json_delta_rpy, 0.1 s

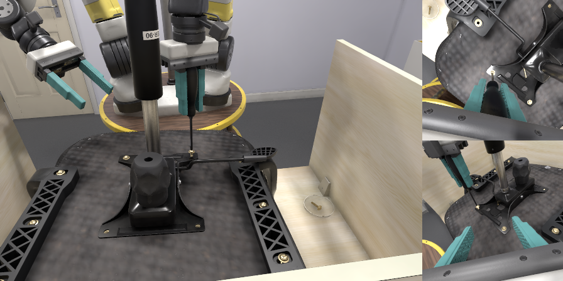R 434 -173 369, 47 68 -57, 82 -57 0, 74. L 498 44 351, 5 -4 -100, 43 -90 6, 27. Camera 1071 21 645, -82 10 -56, 13 99 -2

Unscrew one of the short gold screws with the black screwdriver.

{"left": {"position": {"x": -0.4, "y": 0.8, "z": 0.0}, "rotation": {"roll": -0.7, "pitch": 0.4, "yaw": 11.2}, "grip": 0.00}}
